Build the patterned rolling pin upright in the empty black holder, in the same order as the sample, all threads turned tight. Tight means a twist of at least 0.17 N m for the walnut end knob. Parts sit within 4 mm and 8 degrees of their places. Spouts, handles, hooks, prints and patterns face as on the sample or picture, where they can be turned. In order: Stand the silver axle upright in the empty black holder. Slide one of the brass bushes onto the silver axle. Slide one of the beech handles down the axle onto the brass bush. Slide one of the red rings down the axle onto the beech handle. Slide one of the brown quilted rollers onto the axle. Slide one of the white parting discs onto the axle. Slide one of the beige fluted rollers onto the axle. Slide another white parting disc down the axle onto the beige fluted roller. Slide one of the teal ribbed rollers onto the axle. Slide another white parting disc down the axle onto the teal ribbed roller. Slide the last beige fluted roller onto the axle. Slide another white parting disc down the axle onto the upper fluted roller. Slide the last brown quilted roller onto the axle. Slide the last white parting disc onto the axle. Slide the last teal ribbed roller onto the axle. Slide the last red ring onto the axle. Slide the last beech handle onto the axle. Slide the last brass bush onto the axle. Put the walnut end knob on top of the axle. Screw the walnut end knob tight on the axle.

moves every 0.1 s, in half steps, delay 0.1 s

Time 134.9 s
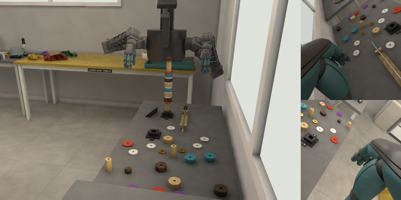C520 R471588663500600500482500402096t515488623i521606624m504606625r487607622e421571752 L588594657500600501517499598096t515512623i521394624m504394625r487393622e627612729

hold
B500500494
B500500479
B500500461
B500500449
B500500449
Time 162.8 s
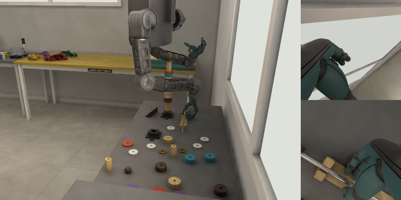C520 R562665640437577511576564487021t515529624i524565625m506565625r490541566e495596594 L572549669449437442415529544096t515512623i521394624m504394625r487393622e498570745

R500494500
R500494500
hold
hold
hold
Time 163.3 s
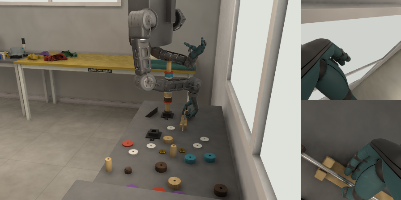C520 R562664640437577511576564487021t515529624i524565625m506565625r490541566e495596594 L572549669449437442415529544096t515512623i521394624m504394625r487393622e498570745

R498500499t500505500i500495500m500495500
R498500499498500499500
Ri500495500m500494500
Rt500504500i500495500m500494500
Rt500504500i500495500m500495500
Rt500504500i500494500m500494500
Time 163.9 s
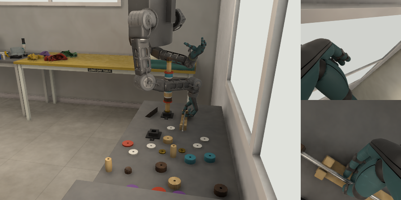C520 R561664640437577510576564487007t515535624i524557626m506557626r490541566e495596594 L572549669449437442415529544096t515512623i521394624m504394625r487393622e498570745

Rt500502500i499494500m500494500
Rt500503499i499498499m500498499
Rt501512496i498496498m500496497r500500498
Rt502520492i498493496m499493494r500500497
Rt503522491i498490496m499490494
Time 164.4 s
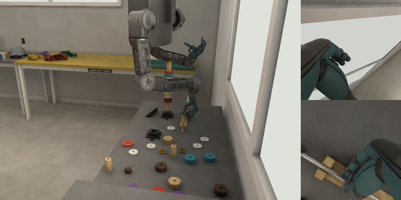C520 R561664640437577510576564487003t515537624i523555625m506555625r490541564e495596594 L572549669449437442415529544096t515512623i521394624m504394625r487393622e498570745

R500498500i498489496r500500497
Rt502519493m500489495r500500497
hold
Ri497489495r500500497
hold
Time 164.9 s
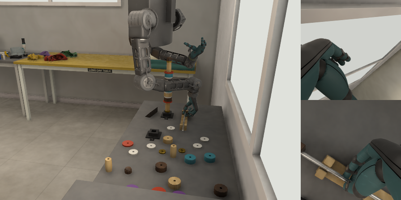C520 R561664640437577510576564487002t515538624i524555626m507555626r490541560e495596594 L572549669449437442415529544096t515512623i521394624m504394625r487393622e498570745

hold
Rr500501497
hold
hold
Rm498489494r500501499
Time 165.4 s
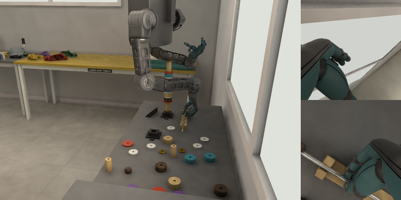C520 R561664640437577510576564487002t515538624i523555625m507555625r490542556e495596594 L572549669449437442415529544096t515512623i521394624m504394625r487393622e498570745

hold
hold
hold
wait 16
R501478496500498500500
R501454490498496499500
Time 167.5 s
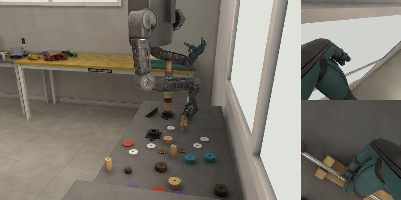C520 R561664640437577510576564487002t515538624i523555625m506555625r490542556e495596593 L572549669449437442415529544096t515512623i521394624m504394625r487393622e498570745

R501432473493492496500
R502422455485486494500
R502428436479482492500
R503442428478478490500
R501458426478476488500
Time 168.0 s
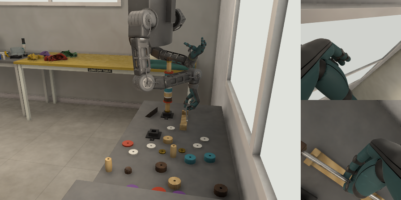C520 R562646628441581494581558489002t515538624i523555625m506555625r490542556e494594583 L572549669449437442415529544096t515512623i521394624m504394625r487393622e498570745

R499468425476476488500
R499476425476478488500
R499480427477478486500
R496484431477478486500
R495488432477480484500
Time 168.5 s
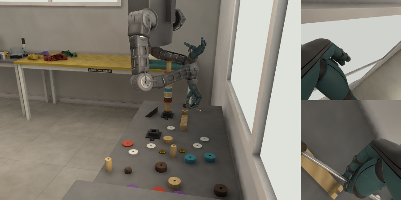C520 R562638607457583465589545496002t515538624i523555625m506555625r490542556e489589568 L572549669449437442415529544096t515512623i521394624m504394625r487393622e498570745

R494492436476480481500
R490492444476482481500e473470447
R481494454476484481500t501519493i499490496r500501500
R474496464476484481500
R463496476477484479500
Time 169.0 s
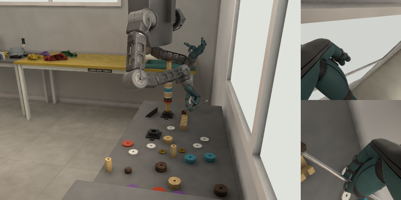C520 R559636591478578441596529504002t515538624i524555625m506555625r490543556e481582555 L572549669449437442415529544096t515512623i521394624m504394625r487393622e498570745

R455492484478482480500
R446490486480478480500
R443488487482476483500
R442486485484474483500
R443484483486474482500
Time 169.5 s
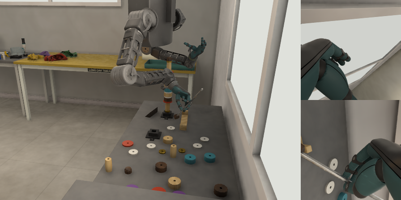C520 R547633586505567426597514519002t515537624i525555625m506555625r490543556e467572546 L572549669449437442415529544096t515512623i521394624m504394625r487393622e498570745

R442484478486472482500
R442484476488472484500
R444484477490472485500
R446484477490470483500
R444486477491470481500
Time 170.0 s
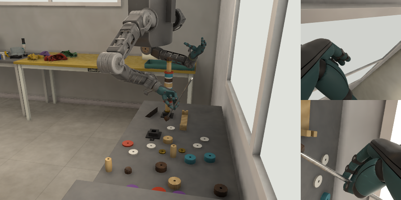C520 R533628580535555424590502543002t515537624i525555625m506555625r490543556e455553536 L572549669449437442415529544096t515512623i521394624m504394625r487393622e498570745

R443490474493472481500
R445492473493472481500
R447496473493470481500
R447504473494470484500
R451514474496472484500
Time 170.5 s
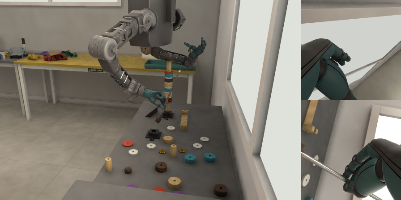C520 R519626574563542435574492566002t515537624i525554625m506555625r490543556e450537532 L572549669449437442415529544096t515512623i521394624m504394625r487393622e498570745

R467520483497482489500
R483522493500490494500
R496516499
hold
hold
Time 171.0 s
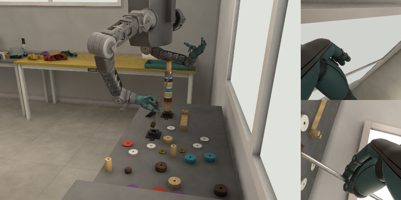C520 R513630571573537443565488575002t515537624i525555625m506555625r490543556e450538532 L572549669449437442415529544096t515512623i521394624m504394625r487393622e498570745

hold
hold
R501504498501496498500
R500508494501490496500
R500510494502488494500
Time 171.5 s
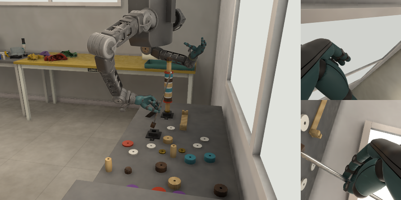C520 R513631571575536444563487576002t515537624i525555625m506555625r490543556e450538532 L572549669449437442415529544096t515512623i521394624m504394625r487393622e498570745

R500508494501488496500
R501508496503490497500
R501506496502494499500
R501506498501496498500t503519493
R501506498
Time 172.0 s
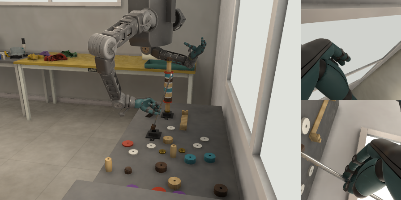C520 R513633570580535451556484581002t515537624i525555625m506555625r490543556e451539532 L572549669449437442415529544096t515512623i521394624m504394625r487393622e498570745

R501506496
R503506495
R504504493
R506504493
R506504491
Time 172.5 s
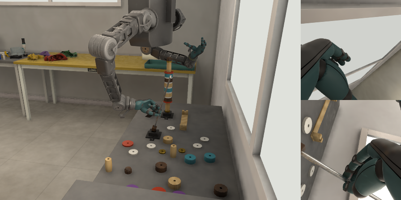C520 R514635569581534452555484582002t515537624i525555625m506555625r490543556e451540532 L572549669449437442415529544096t515512623i521394624m504394625r487393622e498570745

R506504491
R504504493
R500502500497500497500
R497500505491500494500
R494498509489500493500
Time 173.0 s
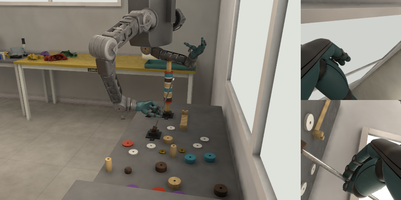C520 R515635567581532451555485582002t515537624i525555625m506555625r490543556e451541533 L572549669449437442415529544096t515512623i521394624m504394625r487393622e498570745

R494498509489500493500
R494498509489500493500
R494498509489500493500
R494498509489500493500
R493498511489500493500
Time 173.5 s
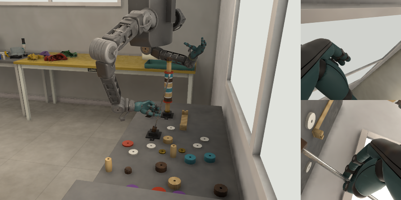C520 R513635570583522449554489583002t515537624i525555625m506555625r490543556e451545534 L572549669449437442415529544096t515512623i521394624m504394625r487393622e498570745

R493500511489500493500
R494500509491500494500
R494500509491500494500
R495500509491500494500t501519492m499490495e507516504
R495502511491500494500
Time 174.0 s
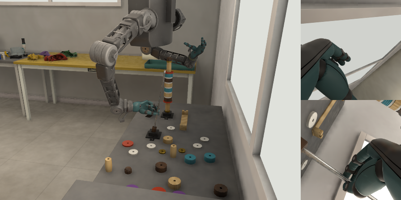C520 R511634572584512447554494584002t516537624i525555625m506555625r490543556e451549536 L572549669449437442415529544096t515512623i521394624m504394625r487393622e498570745

R495500509493502494500
R494500509493502496500
R492502508493500496500
R494502509493498496500
R494502509495500497500
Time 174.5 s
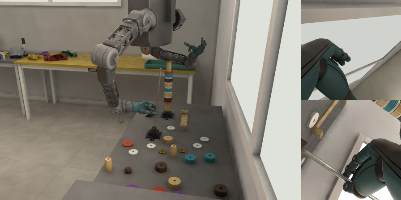C520 R510634575584505447554497584002t515538624i525555625m505555625r490543556e452552538 L572549669449437442415529544096t515512623i521394624m504394625r487393622e498570745

R494504509495500497500
R494504509495500497500
R494504509495500497500
R496504507497500497500
R497508505
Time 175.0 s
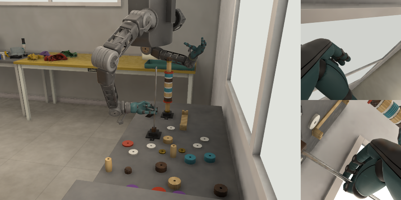C520 R508635577585499447553499585002t515537624i525555625m505555625r490543556e451555540 L572549669449437442415529544096t515512623i521394624m504394625r487393622e498570745

R497510503
R499510504
R499508502
R500508500
R500508500
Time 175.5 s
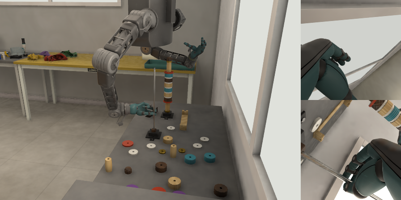C520 R508638578585499447553499585002t515537624i525555625m505555625r490543556e452557541 L572549669449437442415529544096t515512623i521394624m504394625r487393622e498570745

R500506500
R500504500
R500504500
hold
R500500500
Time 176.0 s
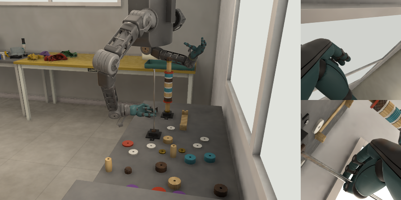C520 R508639578585499447553499585002t515537624i525555625m505555625r490543556e452558542 L572549669449437442415529544096t515512623i521394624m504394625r487393622e498570745

hold
hold
Rt501511496i498494498m500494497
Rt500502500i500499500m500499500
Rt500498500i500502500m500502500
Rt500497500i500504500m500504500
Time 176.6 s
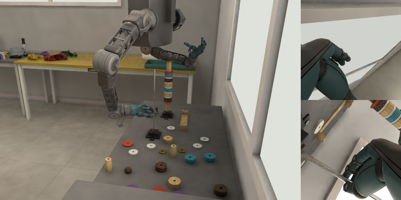C520 R508639578585499447553499585004t515536624i525555626m505556626r490543556e452558542 L572549669449437442415529544096t515512623i521394624m504394625r487393622e498570745

Rt500493500i500507500m500509500r500499501
Rt500479500i500520500m500520500r500499505
Rt500470500i500524500m500525500r500499505
Rt500464500i500529501m501535499r500499505
Rt501472499i499532499m501528500r500499505
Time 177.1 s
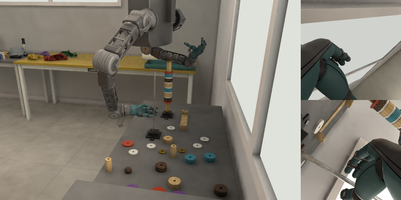C520 R508639578585499447553499585051t515512625i525578626m505579626r490542560e452558542 L572549669449437442415529544096t515512623i521394624m504394625r487393622e498570745

Rt501484499m501520500r500499504
Rt500492498m500511499r500499504
Ri500503499r500499502
hold
hold
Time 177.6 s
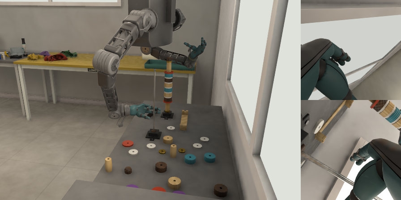C520 R508639578585499447553499585096t515488623i524605625m506607625r490540566e452558542 L572549669449437442415529544096t515512623i521394624m504394625r487393622e498570745

hold
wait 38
R485490509
R470478519501504502500
R459470530506510510500
R457472536512516518500
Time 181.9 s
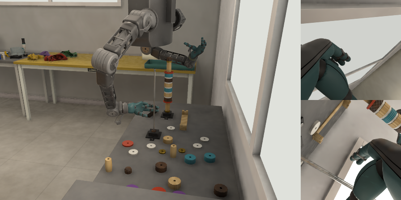C520 R502635582583503444556500583096t515488623i524605624m506607625r490540566e450556541 L572549669449437442415529544096t515512623i521394624m504394625r487393622e498570745

R469482529515520521500
R484492521516520519500
R494500513516520519500
R499504512518520519500
R499506512520520520500
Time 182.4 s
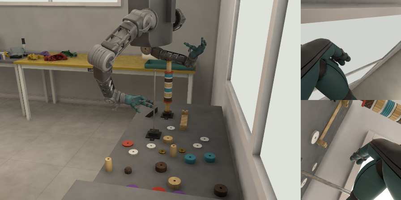C520 R497634587568526432571500571096t515488623i524605624m506607625r490540566e446553542 L572549669449437442415529544096t515512623i521394624m504394625r487393622e498570745

R499506510520518518500
R499506510520518518500
R499506510522518518500
R501506511523516516500
R500506508523516516500
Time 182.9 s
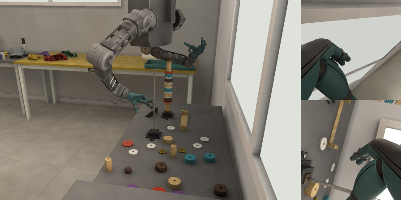C520 R496637590550550429582500557096t515488623i524605624m506607625r490540566e446552542 L572549669449437442415529544096t515512623i521394624m504394625r487393622e498570745

R500504506524516517500
R500504506527514515500
R500504506527514515500
R498504508525514515500
R498504508526514513500
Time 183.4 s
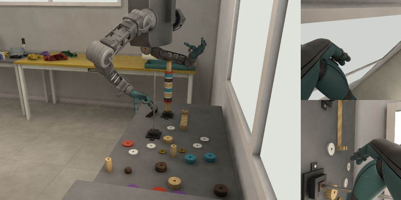C520 R495639592531572438589500545096t515488623i524605624m506607625r490540566e446548539 L572549669449437442415529544096t515512623i521394624m504394625r487393622e498570745

R498502508526514511500
R496500507522512510500
R496500507514510508500
R497500503507506504500
R499500502
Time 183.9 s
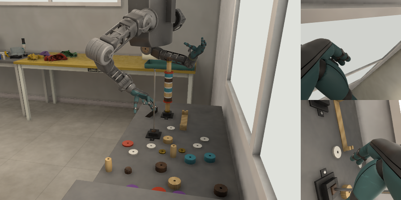C520 R494640594519584449593500536096t515488623i524605624m506607625r490540566e446546538 L572549669449437442415529544096t515512623i521394624m504394625r487393622e498570745

hold
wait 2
Ri498501500m500494501
Ri496501500m499472497
Ri493500499m499446477
Ri493500499m500446460
